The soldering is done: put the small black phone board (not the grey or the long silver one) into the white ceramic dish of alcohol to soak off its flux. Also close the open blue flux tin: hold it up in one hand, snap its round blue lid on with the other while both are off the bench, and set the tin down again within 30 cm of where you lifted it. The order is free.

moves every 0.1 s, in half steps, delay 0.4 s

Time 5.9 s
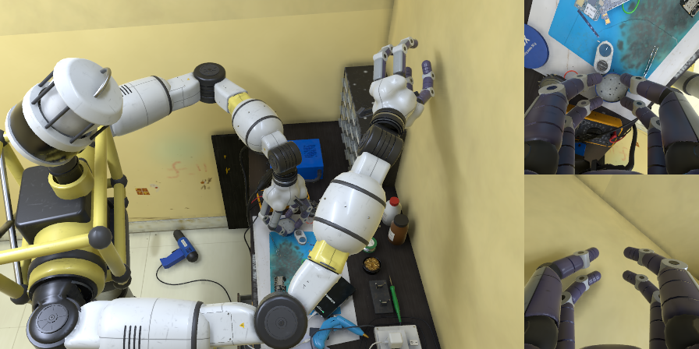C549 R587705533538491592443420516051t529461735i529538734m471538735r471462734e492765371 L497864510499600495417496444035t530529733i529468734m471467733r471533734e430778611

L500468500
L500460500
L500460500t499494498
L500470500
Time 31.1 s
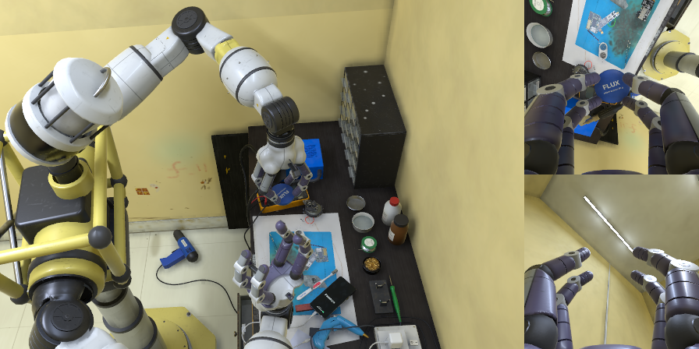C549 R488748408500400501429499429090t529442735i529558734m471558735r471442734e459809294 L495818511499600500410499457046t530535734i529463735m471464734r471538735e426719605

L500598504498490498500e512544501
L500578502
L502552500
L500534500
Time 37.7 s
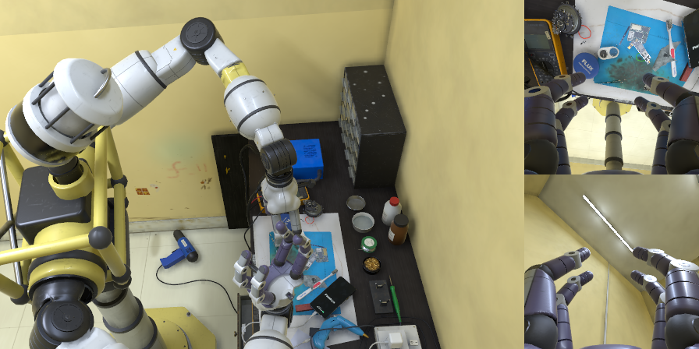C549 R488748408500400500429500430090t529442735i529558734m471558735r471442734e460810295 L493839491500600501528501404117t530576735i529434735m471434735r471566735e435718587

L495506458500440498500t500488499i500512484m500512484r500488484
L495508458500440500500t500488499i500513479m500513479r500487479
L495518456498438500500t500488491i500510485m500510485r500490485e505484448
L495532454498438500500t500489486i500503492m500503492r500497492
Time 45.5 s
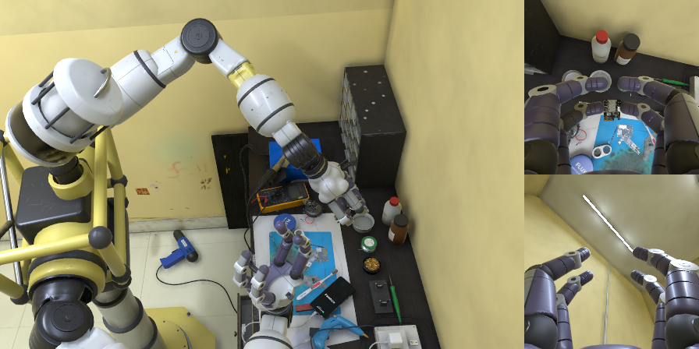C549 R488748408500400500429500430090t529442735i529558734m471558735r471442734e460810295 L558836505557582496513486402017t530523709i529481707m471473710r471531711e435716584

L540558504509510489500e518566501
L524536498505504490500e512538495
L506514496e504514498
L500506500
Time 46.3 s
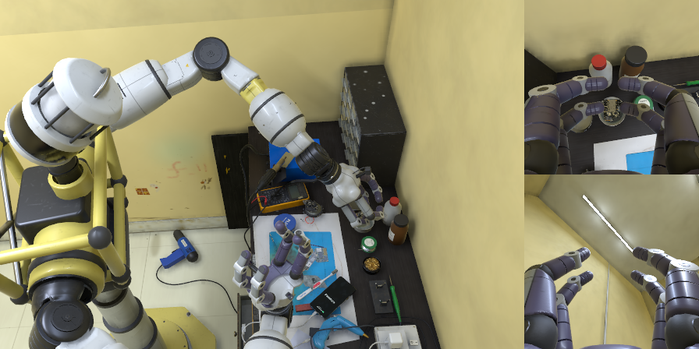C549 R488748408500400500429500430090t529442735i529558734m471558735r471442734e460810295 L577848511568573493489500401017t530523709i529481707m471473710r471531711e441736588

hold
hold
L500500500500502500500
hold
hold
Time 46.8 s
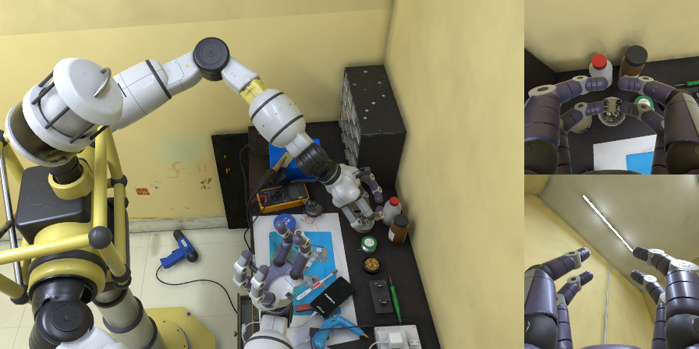C549 R488748408500400500429500430090t529442735i529558734m471558735r471442734e460810295 L577848511568573493489500401017t530523709i529481707m471473710r471531711e441736588

hold
L502512498
L502526498
L502538498
L500540498
L500534498
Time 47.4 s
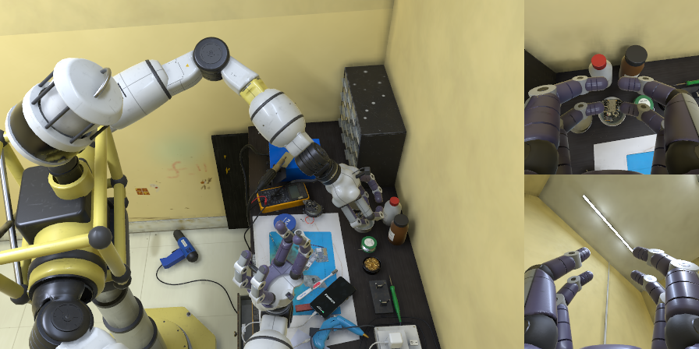C549 R488748408500400500429500430090t529442735i529558734m471558735r471442734e460810295 L577848511568573492488500401017t530523709i529481707m471473710r471531711e440736589

L500528500
L500516502t500503500i500496501m500504498r500496498
Lt500508501i500490502m500497499r500500499
L498500500t500510502i500486503m500493500r500504500
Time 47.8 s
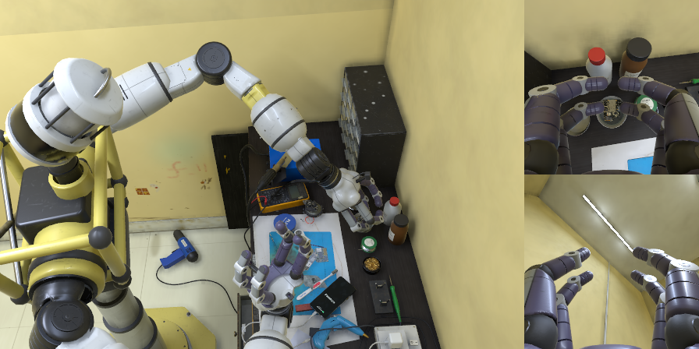C549 R488748408500400500429500430090t529442735i529558734m471558735r471442734e460810295 L577855511568573492488500401017t530523709i529481707m471473710r471531711e442741588

Li500489502m500492500r500505500
Lt500504501m500495501
hold
hold
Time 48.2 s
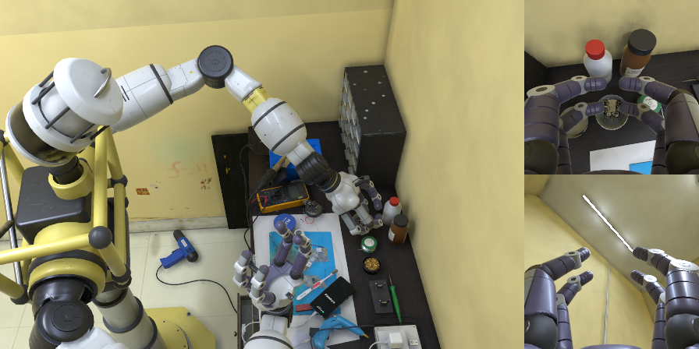C549 R488748408500400500429500430090t529442735i529558734m471558735r471442734e460810295 L577859511568573492488500401025t530527709i529477708m471472710r471530710e442743588

L500490500e500488496
L496478500e496478500
L488456501e489466509
L476442502e483454517
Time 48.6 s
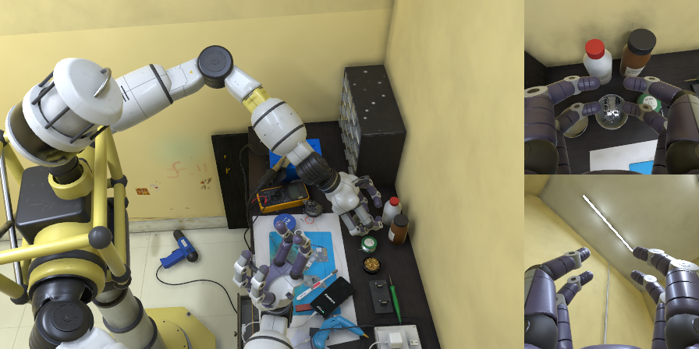C549 R488748408500400500429500430090t529442735i529558734m471558735r471442734e460810295 L577859511568573492488500401043t530535711i529466710m471465710r471535710e442744588

L462430506
L446428505t500503504i500492511m500493511r500507511
L435428508t500509517i500484524m500485524r500515524
L433430510t500515523e462440536
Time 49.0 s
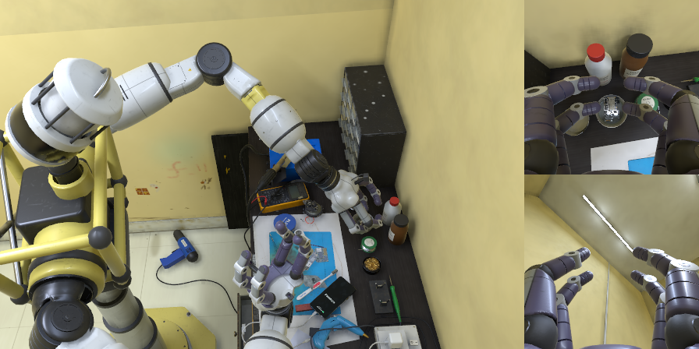C549 R488748408500400500429500430090t529442735i529558734m471558735r471442734e460810295 L576855511568573492488500401043t530535711i529466710m471465710r471535710e441740588

L439436508e462442532
L448446505
L464464504t499500500
L478480503t500499499
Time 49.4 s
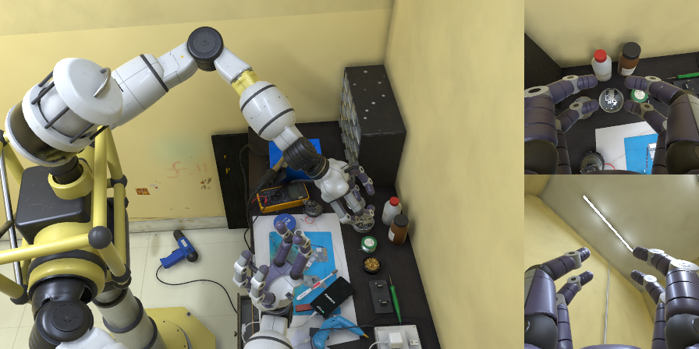C549 R488748408500400500429500430090t529442735i529558734m471558735r471442734e460810295 L566840512569572492488500401057t530539718i529456724m471456724r471544724e435729596

L490490501t500500499
Lt500501500
hold
hold
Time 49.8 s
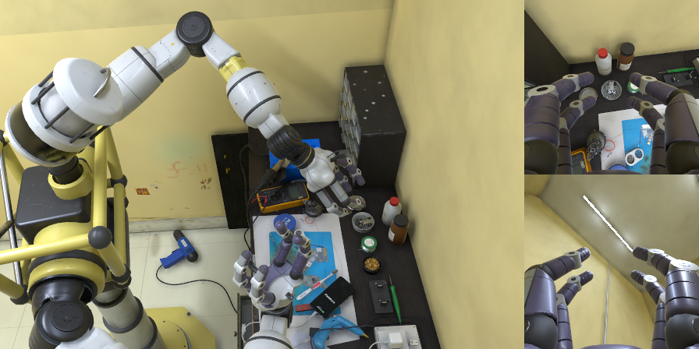C549 R488748408500400500429500430090t529442735i529558734m471558735r471442734e460810295 L555829513569572492488500401075t529550735i529450734m471450734r471550734e428720602

hold
hold
hold
hold
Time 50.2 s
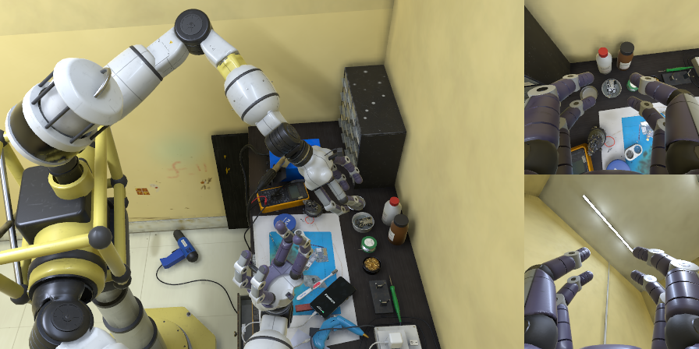C549 R488748408500400500429500430090t529442735i529558734m471558735r471442734e460810295 L554828513568573492488500401075t529550735i529450734m471450734r471550734e427718603

hold
hold
hold
hold
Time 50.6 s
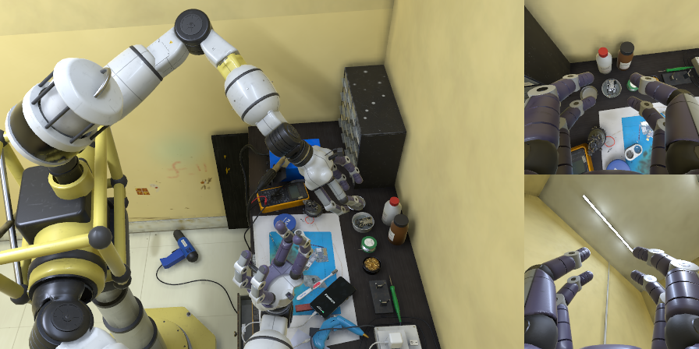C549 R488748408500400500429500430090t529442735i529558734m471558735r471442734e460810295 L554828513568573492488500401075t529551735i529450734m471450734r471550734e427718603

hold
hold
hold
hold
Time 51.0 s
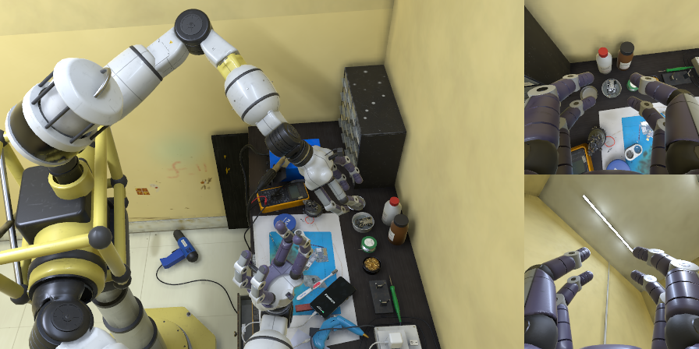C549 R488748408500400500429500430090t529442735i529558734m471558735r471442734e460810295 L554828513568573492488500401075t529551735i529450734m471450734r471550734e427718603

done
